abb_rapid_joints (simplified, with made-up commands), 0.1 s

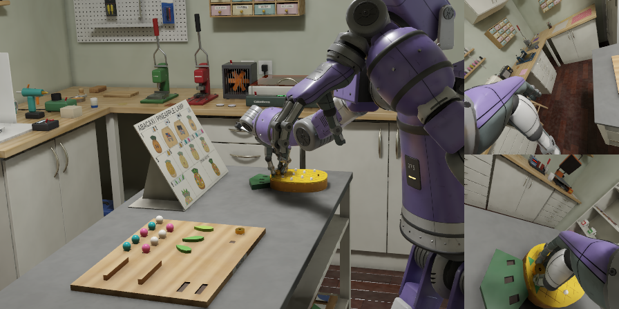R joints 17 50 69 44 -27 -91 86, 16 -776 912, 0 0 -100, -96 -28 0, 16, tips 15 31 124, 24 63 125, 6 61 125, -10 43 56. L joints 89 52 -34 119 70 -113 48, 427 234 1281, 0 0 -100, -100 0 0, 96, tips 15 12 123, 21 -106 124, 4 -106 125, -13 -107 122. Torso joints 520. Base. Camera 954 1235 1569, -35 -90 -26, -93 37 -4
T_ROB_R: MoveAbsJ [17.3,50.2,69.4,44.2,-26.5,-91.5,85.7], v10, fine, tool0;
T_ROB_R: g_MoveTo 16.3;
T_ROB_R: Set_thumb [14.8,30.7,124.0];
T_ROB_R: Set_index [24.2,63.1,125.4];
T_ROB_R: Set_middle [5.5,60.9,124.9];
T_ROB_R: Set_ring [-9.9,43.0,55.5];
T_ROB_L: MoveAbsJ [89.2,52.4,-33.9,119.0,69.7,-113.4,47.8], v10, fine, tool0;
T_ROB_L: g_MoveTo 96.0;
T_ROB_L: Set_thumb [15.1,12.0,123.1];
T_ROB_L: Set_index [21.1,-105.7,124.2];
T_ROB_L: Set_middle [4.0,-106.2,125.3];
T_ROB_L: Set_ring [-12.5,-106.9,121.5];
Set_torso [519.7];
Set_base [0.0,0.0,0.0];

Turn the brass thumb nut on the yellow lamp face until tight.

T_ROB_R: MoveAbsJ [17.1,49.9,69.5,45.1,-26.5,-92.0,85.4], v40, fine, tool0;
T_ROB_R: g_MoveTo 1.3;
T_ROB_R: Set_thumb [18.8,48.7,118.0];
T_ROB_R: Set_index [22.2,52.1,122.1];
T_ROB_R: Set_middle [5.4,53.3,121.6];
T_ROB_R: Set_ring [-9.9,42.2,56.2];
T_ROB_L: MoveAbsJ [89.1,52.4,-33.8,119.0,69.7,-113.4,47.8], v10, fine, tool0;
Set_base [-0.1,-0.2,0.0];
